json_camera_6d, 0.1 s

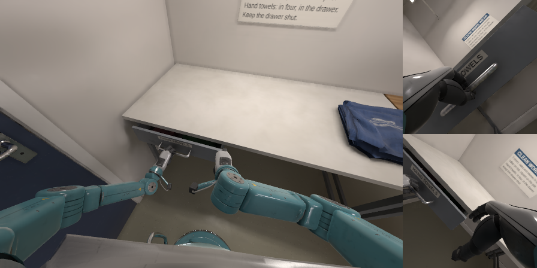R 69 132 518, 3 50 87, 17 -86 49, 84, tips 15 -3 124, 21 96 125, 4 97 126. L -158 108 759, 24 -14 96, -20 96 19, 0, tips 15 -52 122, 21 -57 124, 4 -56 122. Base. Head 5 50. Camera 1350, 0 -64 -77
{"right": {"position": [0.069, 0.132, 0.518], "rotation": [-0.986, -0.132, 0.106, 0.167, -0.857, 0.488], "gripper": 0.084, "thumb": [0.015, -0.003, 0.124], "index": [0.021, 0.096, 0.125], "middle": [0.004, 0.097, 0.126]}, "left": {"position": [-0.158, 0.108, 0.759], "rotation": [0.950, 0.241, -0.198, -0.204, 0.961, 0.189], "gripper": 0.000, "thumb": [0.015, -0.052, 0.122], "index": [0.021, -0.057, 0.124], "middle": [0.004, -0.056, 0.122]}, "base": [0.000, 0.000, 0.000], "head": [0.088, 0.874]}

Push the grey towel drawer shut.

{"right": {"position": [0.070, 0.132, 0.518], "rotation": [-0.986, -0.132, 0.106, 0.167, -0.857, 0.488], "gripper": 0.084, "thumb": [0.015, -0.003, 0.124], "index": [0.021, 0.096, 0.125], "middle": [0.004, 0.097, 0.126]}, "left": {"position": [-0.152, 0.092, 0.767], "rotation": [0.951, 0.239, -0.196, -0.202, 0.961, 0.191], "gripper": 0.000, "thumb": [0.020, -0.078, 0.105], "index": [0.020, -0.041, 0.116], "middle": [0.005, -0.052, 0.121]}, "base": [0.000, 0.000, 0.000], "head": [0.087, 0.874]}
